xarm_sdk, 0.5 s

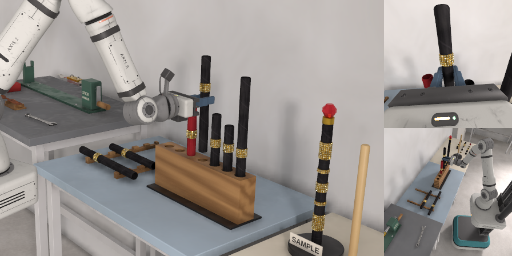R 489 -418 306, 95 -30 0, -30 -95 1, 24. Camera -929 -1235 720, 82 50 -29, 53 -85 3
arm.set_servo_cartesian([489.2, -418.0, 306.4, 119.0, -89.5, 43.6])
arm.set_gripper_position(189)

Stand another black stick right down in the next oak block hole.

arm.set_servo_cartesian([489.5, -418.2, 280.4, 108.4, -89.8, 53.9])
arm.set_gripper_position(144)
